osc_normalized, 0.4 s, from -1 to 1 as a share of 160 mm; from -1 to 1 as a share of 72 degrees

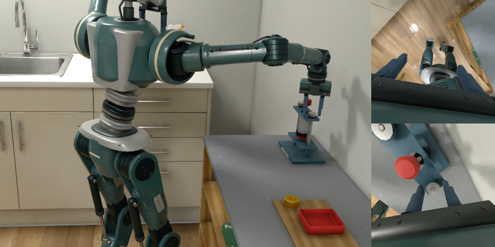R 517 -482 1022, 0 0 -100, 45 -89 0, 42. L 260 126 1270, 0 0 -100, 0 -100 0, 110. Base. Camera -1093 -1340 1626, 68 64 -36, 69 -72 4

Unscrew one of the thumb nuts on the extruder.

[-0.004, -0.004, -0.002, 0.000, 0.000, 0.000, 1.00, 0.000, 0.000, 0.000, 0.000, 0.000, 0.000, -1.00, 0.000, 0.000, 0.000]
